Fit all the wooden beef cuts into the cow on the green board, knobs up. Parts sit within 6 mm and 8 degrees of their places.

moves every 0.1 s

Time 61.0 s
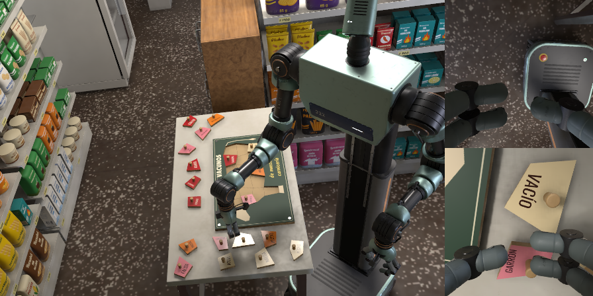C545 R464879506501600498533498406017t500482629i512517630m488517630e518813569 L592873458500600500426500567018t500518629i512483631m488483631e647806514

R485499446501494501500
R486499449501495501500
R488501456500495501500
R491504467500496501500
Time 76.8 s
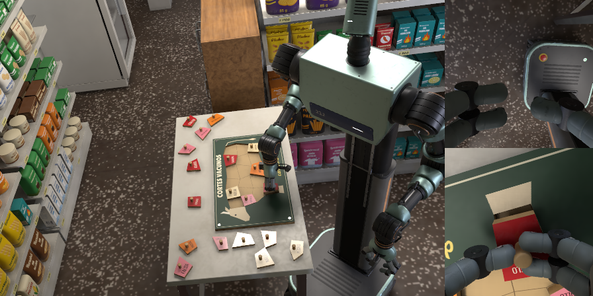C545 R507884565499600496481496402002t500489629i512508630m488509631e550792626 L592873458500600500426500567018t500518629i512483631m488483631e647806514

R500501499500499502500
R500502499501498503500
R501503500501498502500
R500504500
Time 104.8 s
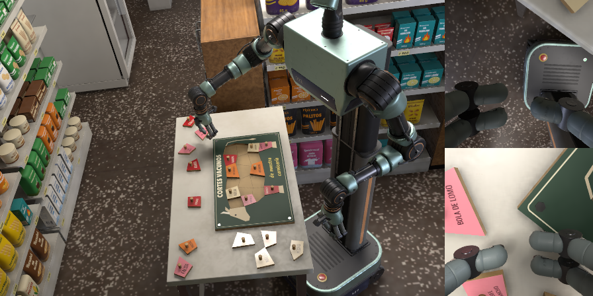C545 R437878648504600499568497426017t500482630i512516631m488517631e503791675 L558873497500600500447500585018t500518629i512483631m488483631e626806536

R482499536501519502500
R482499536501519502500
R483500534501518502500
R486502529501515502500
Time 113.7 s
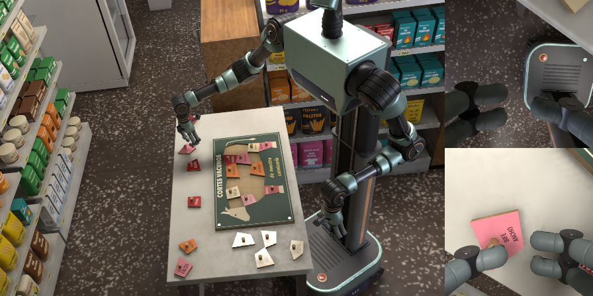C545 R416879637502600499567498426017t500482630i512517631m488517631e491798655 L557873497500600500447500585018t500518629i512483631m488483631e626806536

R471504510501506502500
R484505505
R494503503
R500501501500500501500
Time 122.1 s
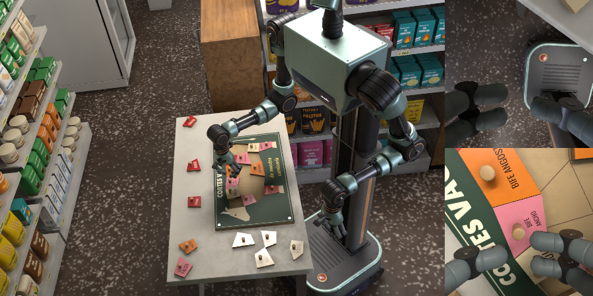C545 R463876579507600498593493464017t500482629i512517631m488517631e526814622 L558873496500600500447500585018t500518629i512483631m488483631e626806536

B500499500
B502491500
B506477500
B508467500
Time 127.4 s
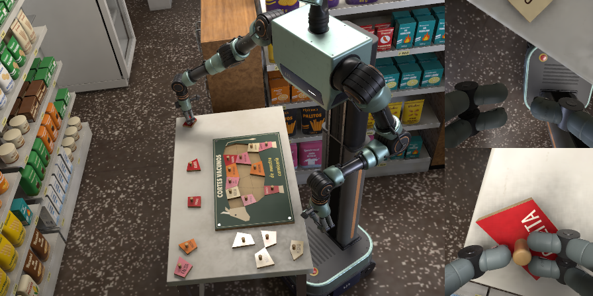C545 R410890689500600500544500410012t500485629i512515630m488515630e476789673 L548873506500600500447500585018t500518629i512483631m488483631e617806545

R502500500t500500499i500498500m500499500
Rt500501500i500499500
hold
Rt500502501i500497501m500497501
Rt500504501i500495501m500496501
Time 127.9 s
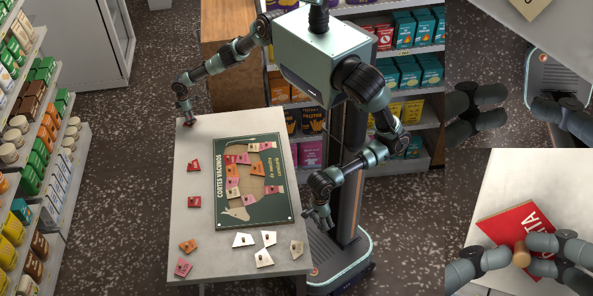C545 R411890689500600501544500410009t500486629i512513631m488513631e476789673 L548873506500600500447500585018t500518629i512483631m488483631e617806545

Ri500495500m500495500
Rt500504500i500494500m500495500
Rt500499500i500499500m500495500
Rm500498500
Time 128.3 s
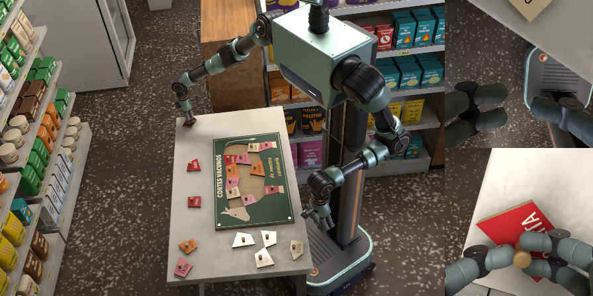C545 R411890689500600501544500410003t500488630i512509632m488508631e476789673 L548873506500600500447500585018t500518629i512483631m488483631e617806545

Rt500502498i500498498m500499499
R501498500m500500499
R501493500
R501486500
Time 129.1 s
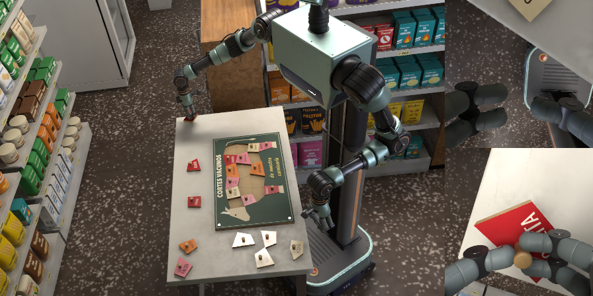C545 R415878685501600500547500412002t500489629i512509631m488508630e484784686 L548873506500600500447500585018t500518629i512483631m488483631e617806545

R536489469499492499500
R540495464499491499500
R541499463499491499500
R540499464499491499500
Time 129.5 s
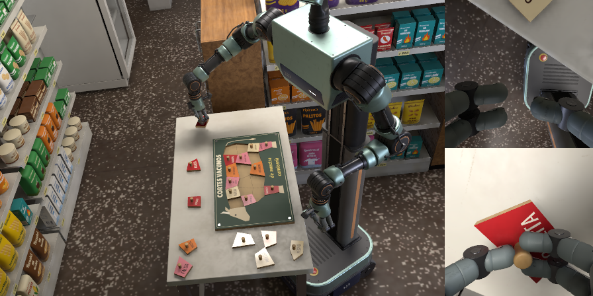C545 R431877670502600500558499419002t500489629i512508631m488508630e493779695 L548873506500600500447500585018t500518629i512483631m488483631e617806545

R540499464499491499500
R540499465499491499500
R541499464499491499500
R540498465499491499500
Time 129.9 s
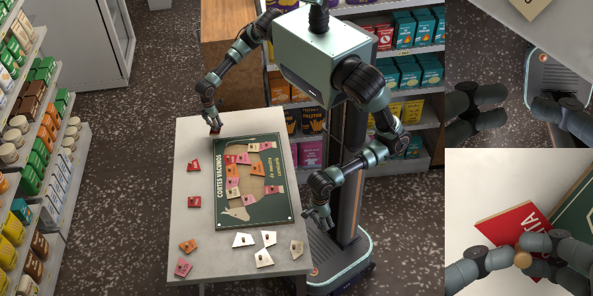C545 R447877654503600499568498427002t500489629i512508631m488508630e502782696 L548873506500600500447500585018t500518629i512483631m488483631e617806545

R540499465499491499500
R540499465500491499500
R540499465500490499500
R540499465499490499500
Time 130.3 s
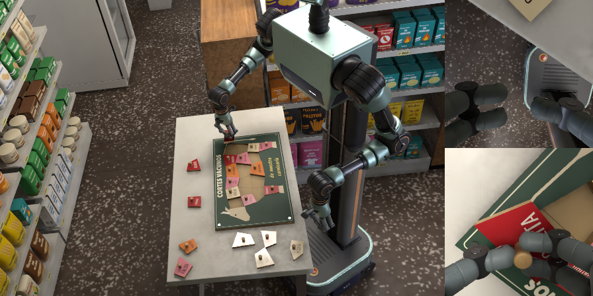C545 R463876639504600499578497438002t500489629i512508631m488508630e515791691 L548873506500600500447500585018t500518629i512483631m488483631e617806545

R540499465499491499500
R540499465499492499500
R539500465499491499500
R538500466500491499500
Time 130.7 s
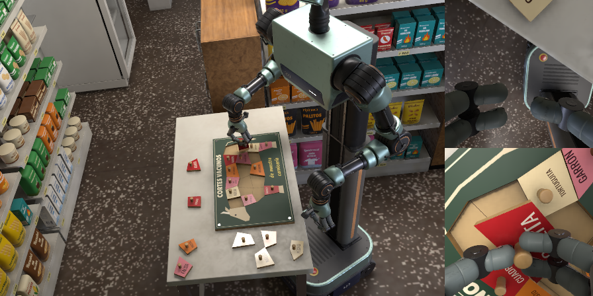C545 R479876624505600498585495448002t500489629i512508631m488508630e534801676 L548873506500600500447500585018t500518629i512483631m488483631e617806545

R535500470500492499500
R528502475499494499500
R517509485499496500500
R508515494500498500500
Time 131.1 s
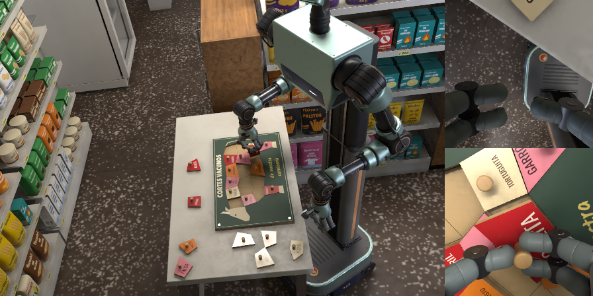C545 R489879614505600498589495455002t500489629i512509631m488508630e549804659 L549873505500600500447500585018t500518629i512483631m488483631e617806545

R502517499
R500513500
R500507501
R500502500
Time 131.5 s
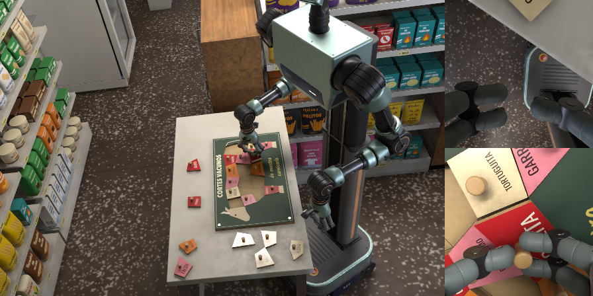C545 R489884614506600499589494455002t500489629i512509631m488508630e550805657 L548873506500600500447500585018t500518629i512483631m488483631e617806545

hold
hold
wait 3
R499500501
hold
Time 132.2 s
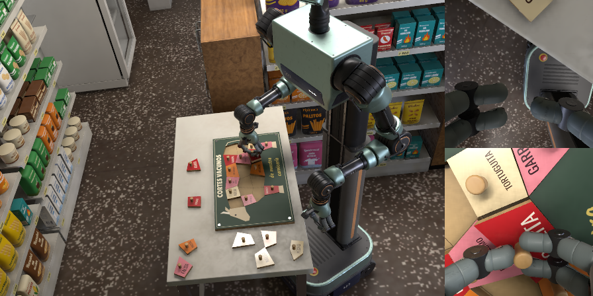C545 R489884614506600499589494455002t500489629i512509631m488508630e550805657 L548873505500600500447500585018t500518629i512483631m488483631e617806545

hold
hold
R500501500
R500502500500501500500
R500503500
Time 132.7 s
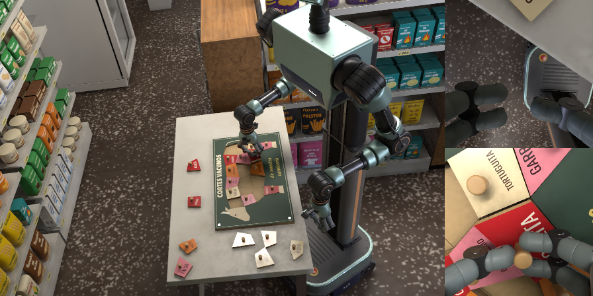C545 R489884614506600499589494455002t500489629i512508631m488508630e549805657 L548873505500600500447500585018t500518629i512483631m488483631e617806545

R500504500
R501506500
R501506500
R500505500
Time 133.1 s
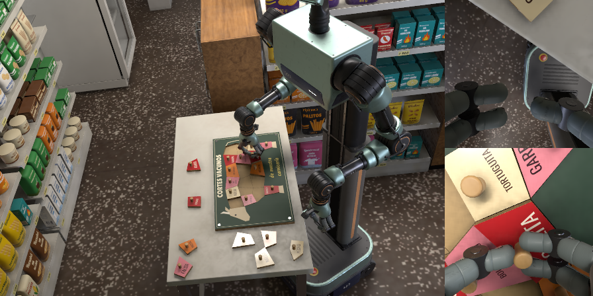C545 R489887614506600499589494454002t500489629i512508631m488508630e549805656 L548873505500600500447500585018t500518629i512483631m488483631e617806545

R500504500
R501503501
hold
Rt500501500i500499500
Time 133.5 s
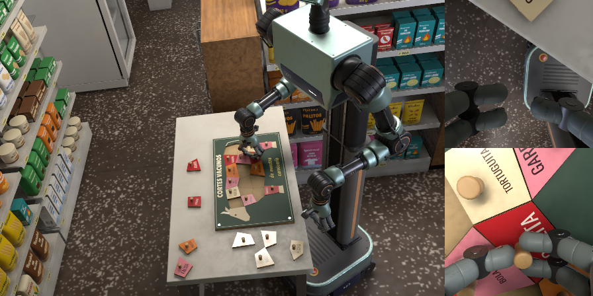C545 R489888614506600499589494454002t500489629i512509631m488508630e549806656 L548873505500600500447500585018t500518629i512483631m488483631e617806545

R500500500t500499500i500501500m500501500
Rt500498500i500502500m500502500
Rt500496500i500504500m500504500
Rt500496500i500504500m500504500
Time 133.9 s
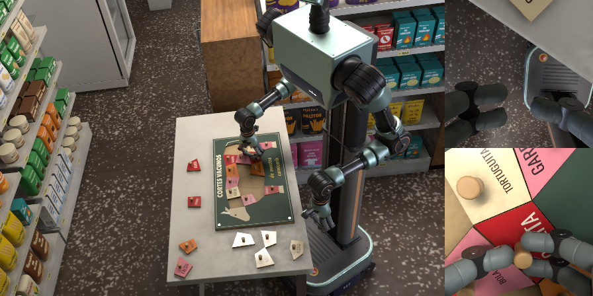C545 R489888614506600499589494454005t500488629i512510631m488510630e549806656 L548873505500600500447500585018t500518629i512483631m488483631e617806545

Rt500498500
Rt500499500i500503500m500503500
hold
hold
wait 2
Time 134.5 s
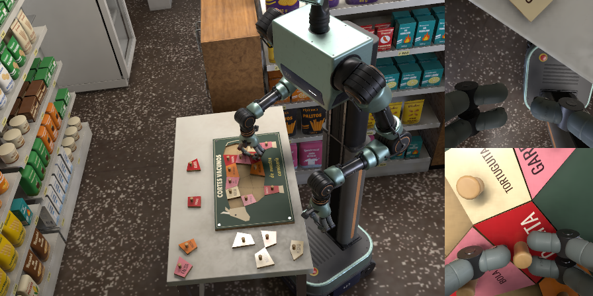C545 R489888614506600498589494454013t500485629i512515631m488514630e549806656 L548873505500600500447500585018t500518629i512483631m488483631e617806545

R500494500t500497500i500502499m500503500 L497502499
R500487500 L492505496500502500500
R500480501i500502500m500502500 L481509489500504500500
R500475501 L469511482500506500500
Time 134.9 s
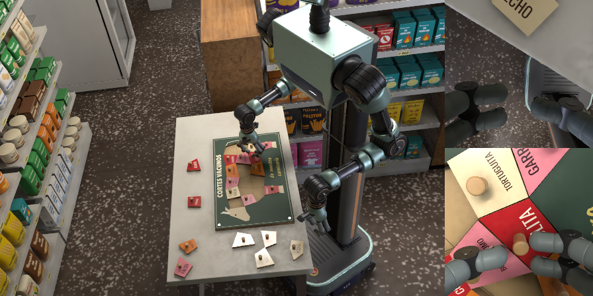C545 R489882615506600498589494454017t500482629i512516630m488517630e550805657 L543876503500600500450500587018t500518629i512483631m488483631e612808544

R500475500 L460509477500508500500
R500479499 L457505476500509500500
R500485500 L463504479500508500500
R500490500 L471505484500506500500
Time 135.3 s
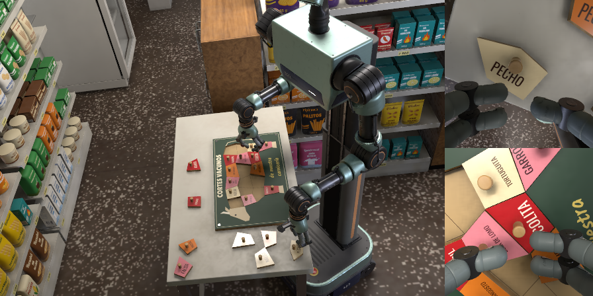C545 R489874614506600499589494454018t500482629i512517631m488517630e551804659 L526879494501600500460500592018t500518629i512483631m488483631e595813537

L484505491
L494504497500501501500
R501499501
hold
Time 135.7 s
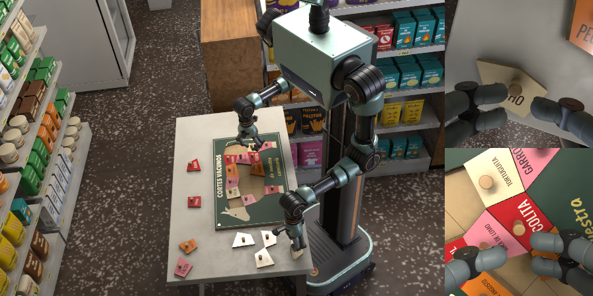C545 R489874614506600499589494454018t500482629i512517631m488517630e551804659 L523881492500600500462500593018t500518629i512483631m488483631e590814534

hold
hold
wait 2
R502500500
L500499501
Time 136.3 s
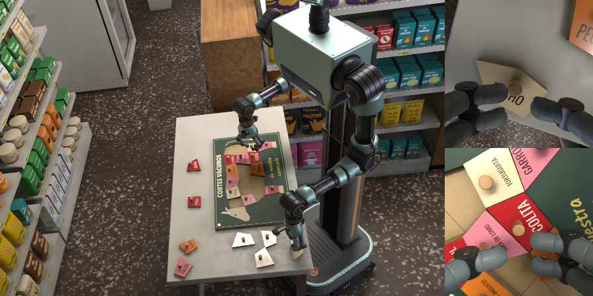C545 R489874614506600498589494454018t500482629i512517631m488517630e551804659 L523881492500600500462500593018t500518629i512483631m488483631e590814534

hold
L500499501
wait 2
L501506500
L501513499t500499500
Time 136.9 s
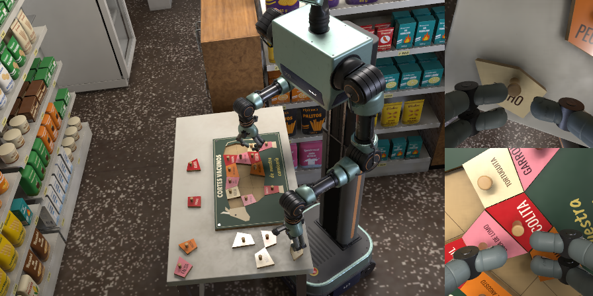C545 R489874614506600499589494454018t500482629i512517631m488517630e551804659 L523882493500600500462500592018t500518629i512483631m488483631e590814535

L501517499t500497499i500502499m500502499
L501517500t500496500i500503500m500503500
L501514500t500499500i500501500m500501500
L500508500t500499500i500501500m500501500
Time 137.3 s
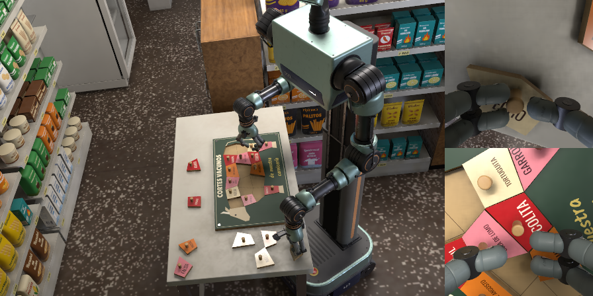C545 R489874614506600499589494454018t500482629i512517631m488517630e551804659 L523889492500600500462500592013t500515629i512485630m488485630e589814534

L500503501
Lt500499499i500501499m500501499
L501500501t500500499i500501500m500501500
Lt500499500i500501500m500501500
Lt500496501i500504501m500504501
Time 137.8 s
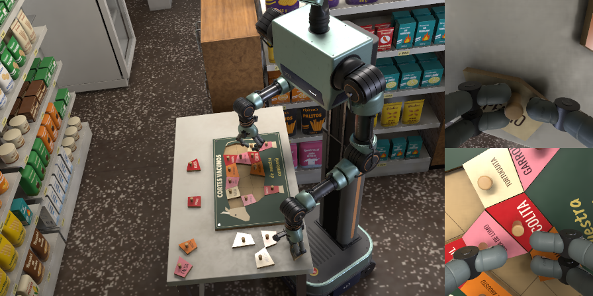C545 R489874614506600499589494454018t500482629i512517631m488517630e551804659 L523890492500600500462500592012t500515628i512486630m488486630e589814534

hold
Li500505500m500505500
Lt500496500i500505500m500505500
Lt500499500i500503500m500505500
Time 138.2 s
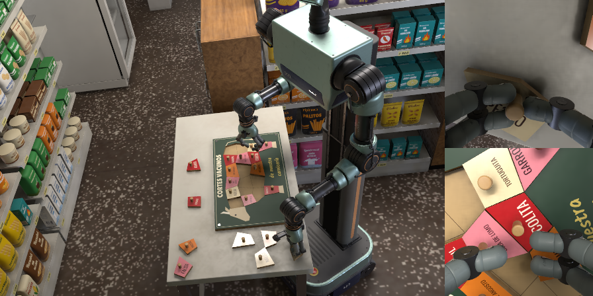C545 R489874614506600499589494454018t500482629i512517631m488517630e551804659 L523890492500600500462500592003t500511630i512490631m488490631e589814534

Lt500501500i500499500m500505500
Lt500499499i500502499m500501499
L501498500t500498498i500502498
L501493500i500503499
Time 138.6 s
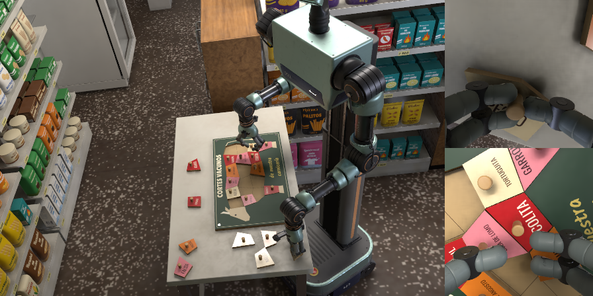C545 R489874614506600499589494454018t500482629i512517631m488517630e551804659 L523890492500600500462500592002t500511629i512491631m488492631e589814534

L500486500
L500477500m500501499
L500472500t500498500
L500475501
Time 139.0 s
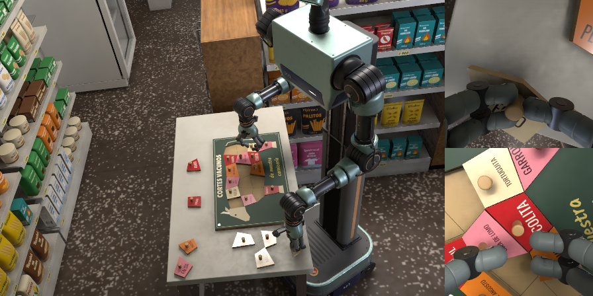C545 R489874614506600499589494454018t500482629i512517631m488517630e551804659 L523881492500600500462500593002t500511629i512491631m488492630e590814534

L501482501
L501491501
hold
L500499500
hold
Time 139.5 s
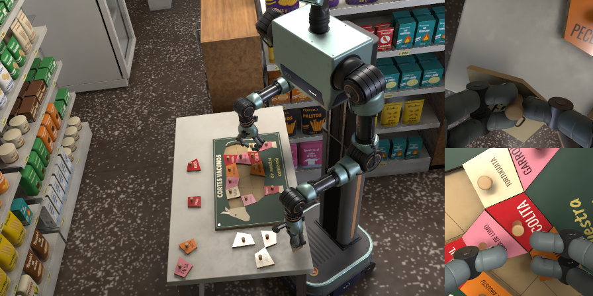C545 R489874614506600499589494454018t500482629i512517631m488517630e551804659 L523877492500600500462500592002t500510630i512491631m488492630e590814534

hold
hold
B499500498
B497500492
B494499483
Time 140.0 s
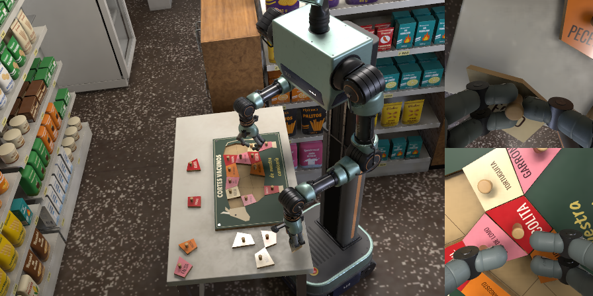C545 R490874616506600499588494453018t500482629i512517631m488517630e552804659 L522877493500600500463500593002t500510630i512491631m488492630e590814534

B491499473
B488500463
B485500455
B482500447
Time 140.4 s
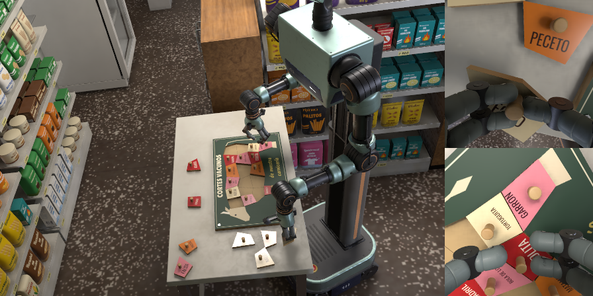C545 R497874627506600498582494443018t500482629i512517631m488517630e562804663 L516877502500600500474500597002t500510630i512491631m488492630e588814535

B480500440
R501499501 B478500435
B477500429
B475500424
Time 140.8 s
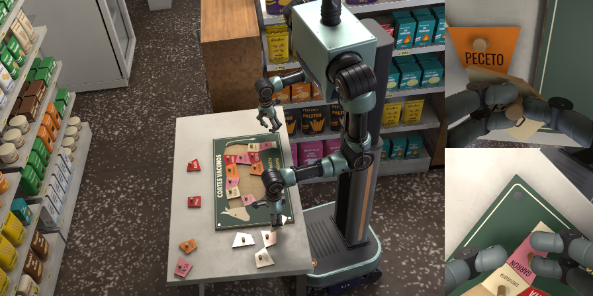C545 R513874645505600497569494428018t500482629i512517631m488517630e583804667 L507877519500600500494500600002t500510630i512491631m488492630e585814536

B473501419
B472501418
B472501416
B472501415
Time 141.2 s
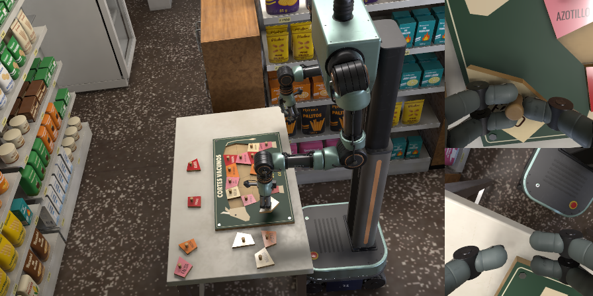C545 R538874662504600496550494414018t500482629i512517631m488517630e611804666 L501877541500600500518500598002t500510630i512491631m488492630e581814539

B473501417
B473501418
B474500421
B475500425
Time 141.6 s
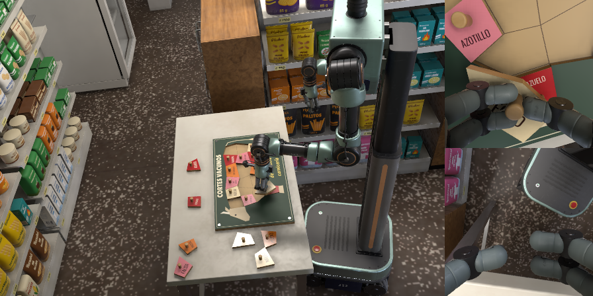C545 R565874672503600495528494404018t500482629i512517631m488517630e637804659 L500877563500600500541500591002t500510630i512491631m488492630e577814543

B477500431
B479500436
B481500442
B484500451
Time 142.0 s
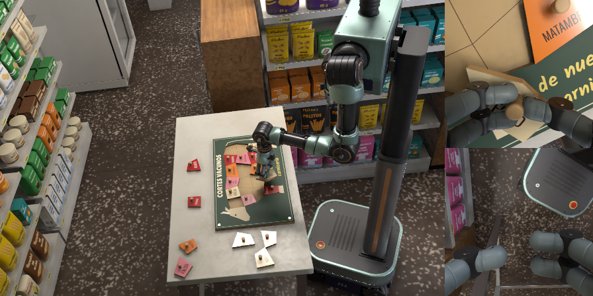C545 R587874675502600494510494401018t500482629i512517631m488517630e656804649 L504877580500600500557500582002t500510630i512491631m488492630e575814546

B486500458
Li500503498m500501500 B489500466
B491500475
B495500485
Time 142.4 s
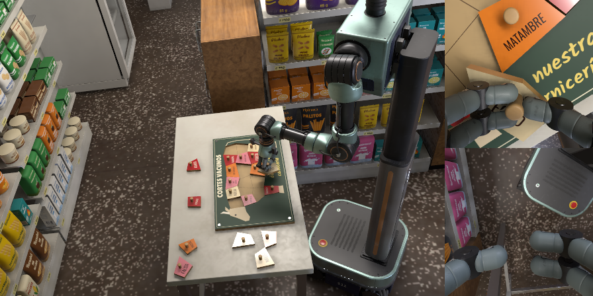C545 R598874675501600494501494400018t500482629i512517631m488517630e665804642 L506877588500600500564500577002t500510630i512491631m488492631e575814548

hold
hold
B500500500
L499500499500499500500
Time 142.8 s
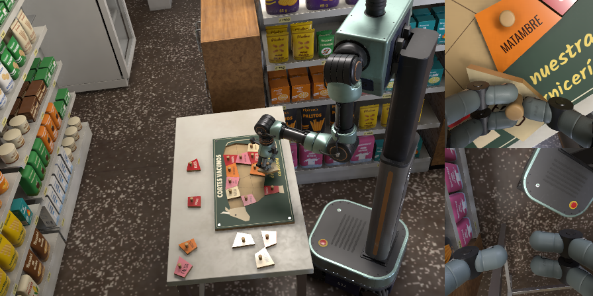C545 R598874675501600494501494400018t500482629i512517631m488517630e666804641 L506877588500600500564500577002t500510630i512491631m488492631e575814548

L500500498500497500500
L498499494500493499500
L496499491499488499500
L494499489499485498500
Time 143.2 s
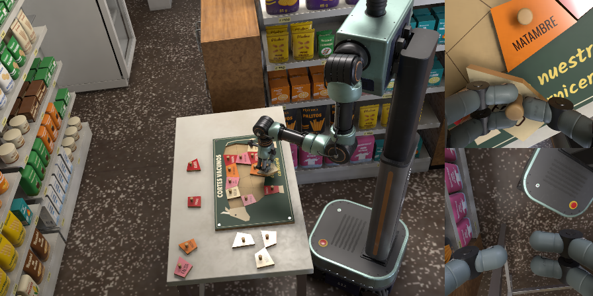C545 R598874675501600494501494400018t500482629i512517631m488517630e666804641 L505877586502600499554500584002t500510630i512491631m488492631e572814546

L493500488499483498500
L492499487498482498500
L493499487498482498500
L493499487498482499500
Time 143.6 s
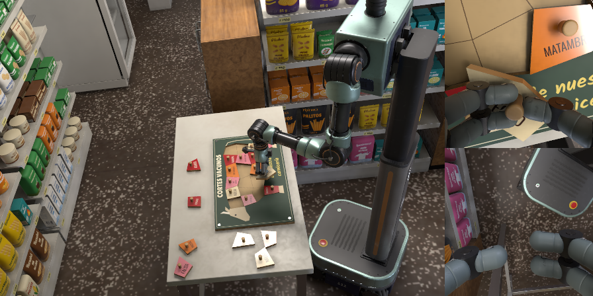C545 R598874675501600494501494400018t500482629i512517631m488517630e666804641 L501877580505600498530501595002t500510630i512491631m488492631e567813542

L493499486498482499500
L493499487498482499500
L492499487498482498500
L492499487498482498500
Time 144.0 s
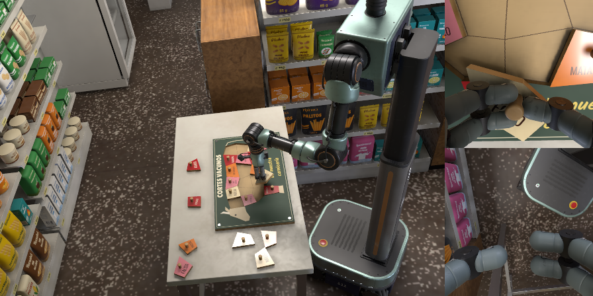C545 R598874675501600494501494400018t500482629i512517631m488517630e666804641 L498877575508600496504503600002t500510630i512491631m488492631e562812538

L493499487498482499500
L493500487497482499500
L493499487497482499500
L493499487497482499500
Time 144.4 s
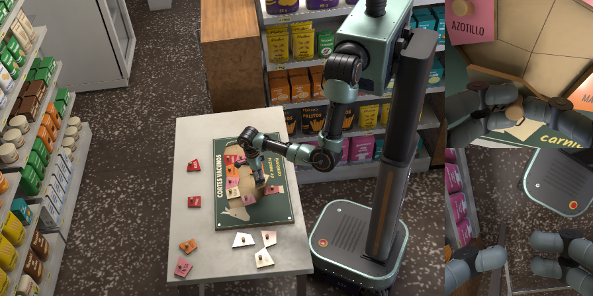C545 R598874675501600494501494400018t500482629i512517631m488517630e666804641 L494877570511599495478507597002t500510630i512491631m488492631e557811534

L493499487497482499500
L493499487497482499500
L493499487497483499500
L495500489497485499500
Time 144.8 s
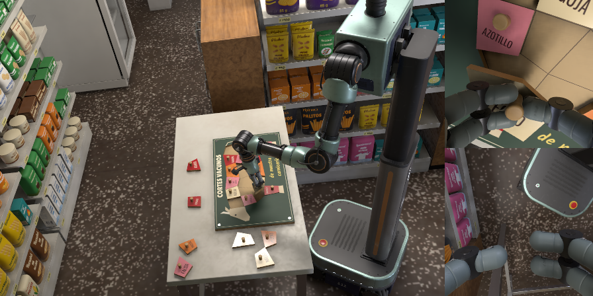C545 R598874675501600494501494400018t500482629i512517631m488517630e666804641 L491877564514599493454512588002t500510630i512491631m488492631e553809531

L496502491497488500500
L498507495498492500500
L499513498499496500500
L500514500
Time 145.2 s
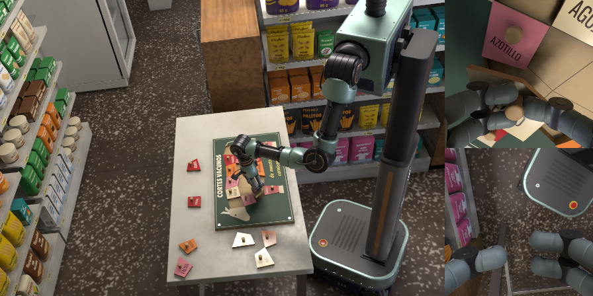C545 R598874675501600494501494400018t500482629i512517631m488517630e666804641 L490881563515599493446514583002t500510630i512491631m488492631e551809532

L501511500
L501506500
hold
hold
hold
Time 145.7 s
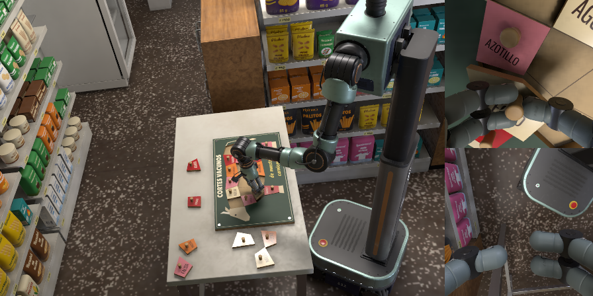C545 R598874675501600494501494400018t500482629i512517631m488517630e666804641 L490884562514599492446514583002t500510630i512491631m488492631e551809533

L502501500
L502504500
L502504500500500499500
L501502501
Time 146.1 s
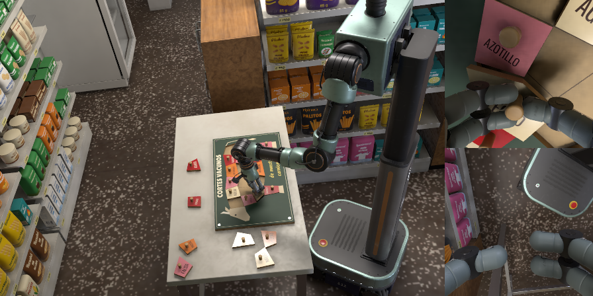C545 R598874675501600494501494400018t500482629i512517631m488517630e666804641 L490885562515599492446515583002t500510630i512491631m488492631e551809534

L500501501
L499500501500500501500
L499500500501500502500
L501501500502500504500
